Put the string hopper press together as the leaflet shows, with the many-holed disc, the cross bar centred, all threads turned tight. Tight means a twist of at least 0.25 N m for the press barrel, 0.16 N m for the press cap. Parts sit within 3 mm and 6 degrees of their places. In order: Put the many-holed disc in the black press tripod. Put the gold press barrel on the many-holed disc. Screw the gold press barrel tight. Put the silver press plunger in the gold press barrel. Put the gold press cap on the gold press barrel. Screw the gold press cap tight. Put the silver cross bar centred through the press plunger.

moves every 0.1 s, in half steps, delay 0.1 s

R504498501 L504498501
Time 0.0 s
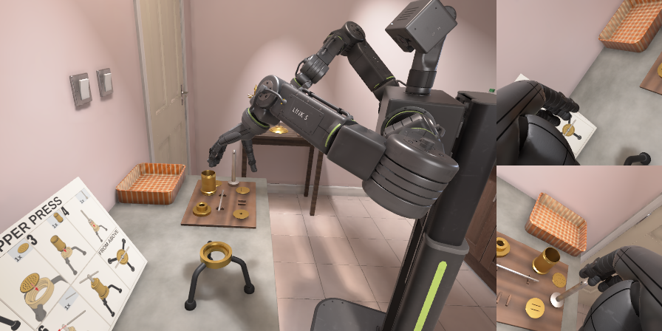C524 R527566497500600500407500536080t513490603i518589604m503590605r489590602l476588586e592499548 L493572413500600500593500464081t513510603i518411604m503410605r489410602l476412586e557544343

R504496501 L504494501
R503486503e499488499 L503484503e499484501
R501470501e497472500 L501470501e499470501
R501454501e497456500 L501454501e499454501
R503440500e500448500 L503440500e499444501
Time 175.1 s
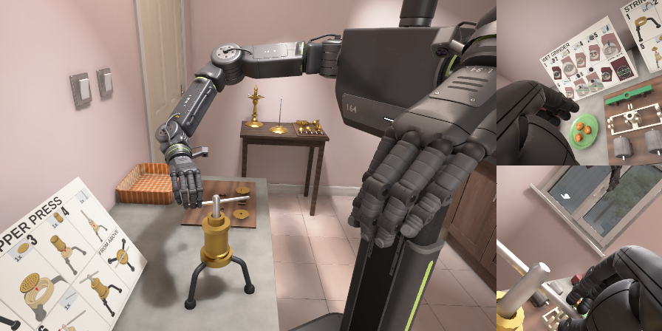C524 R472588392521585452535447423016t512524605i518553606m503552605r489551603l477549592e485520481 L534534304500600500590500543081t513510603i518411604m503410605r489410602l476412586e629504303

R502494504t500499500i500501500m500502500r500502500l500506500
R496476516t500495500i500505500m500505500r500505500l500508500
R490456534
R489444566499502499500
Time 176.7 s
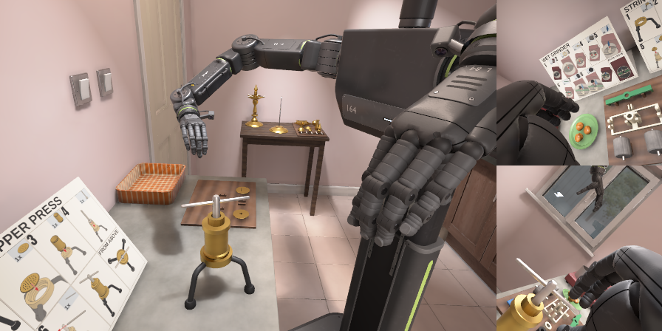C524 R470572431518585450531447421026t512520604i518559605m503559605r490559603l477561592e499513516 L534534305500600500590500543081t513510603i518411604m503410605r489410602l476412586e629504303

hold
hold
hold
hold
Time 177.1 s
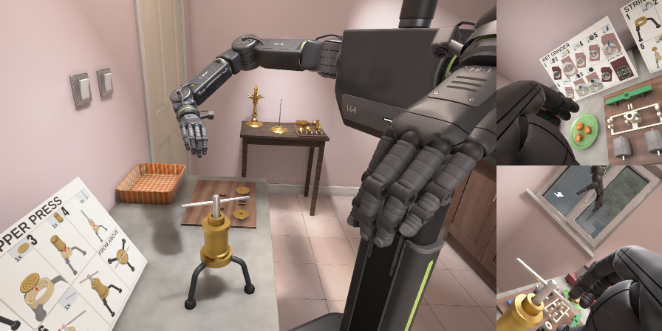C524 R470572432518585450531447421026t512520604i518559605m503559605r490559603l477561592e499513516 L534534305500600500590500543081t513510603i518411604m503410605r489410602l476412586e629504303

hold
hold
hold
hold
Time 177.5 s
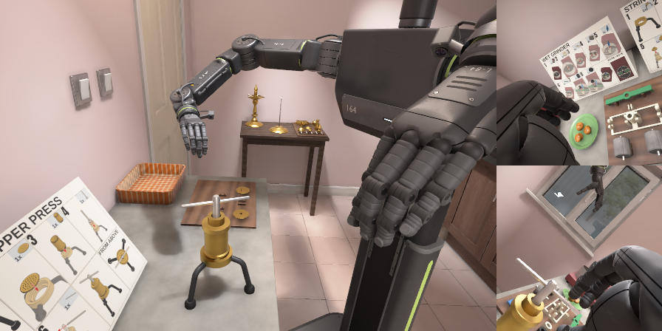C524 R470572431518585450531447421026t512520604i518559605m503559605r490559603l477561592e499513516 L534534305500600500590500543081t513510603i518411604m503410605r489410602l476412586e629504303

done
